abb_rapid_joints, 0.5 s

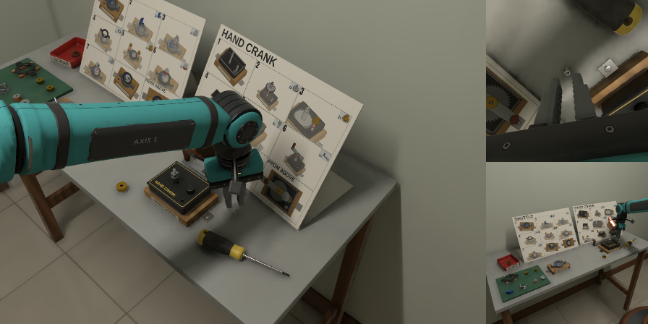R joints -8 0 111 0 69 -70, 635 81 851, 0 0 -100, -98 21 0, 15. Base. Camera 346 -488 1602, 34 62 -71, 88 -48 0
MoveAbsJ [-8.0,0.5,110.8,0.0,68.6,-69.9], vmax, fine, tool0;
g_MoveTo 15.2;
Set_base [0.0,0.0,0.0];

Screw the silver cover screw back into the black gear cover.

MoveAbsJ [-7.9,1.0,112.4,0.0,66.5,-69.9], vmax, fine, tool0;
Set_base [-0.1,0.2,0.0];
